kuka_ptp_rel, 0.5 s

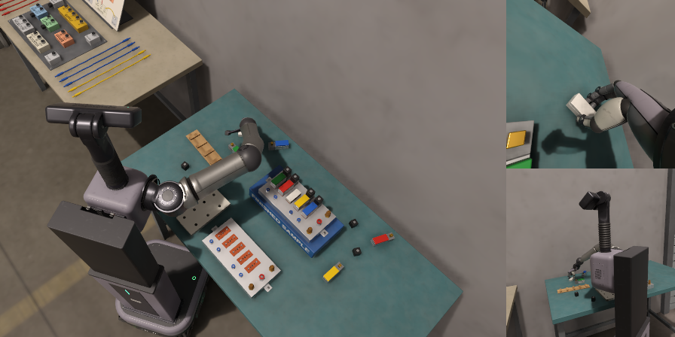R joints 105 48 41 80 -84 -20 19, 601 -255 867, 0 0 -100, 97 24 0, 20, tips 13 23 104, 19 55 105, 4 55 105, -8 34 52. Torso joints 796. Base. Camera -415 -527 2323, 50 11 -86, 27 -96 4

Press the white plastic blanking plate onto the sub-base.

PTP_REL {A1 13.12, A2 4.56, A3 3.31, A4 5.16, A5 4.53, A6 -14.08, A7 -4.33}
GRIP(5.2)
SET_index({index_x 0.5, index_y -0.9, index_z -1.0})
SET_ring({ring_x 0.0, ring_y 1.1, ring_z -3.3})
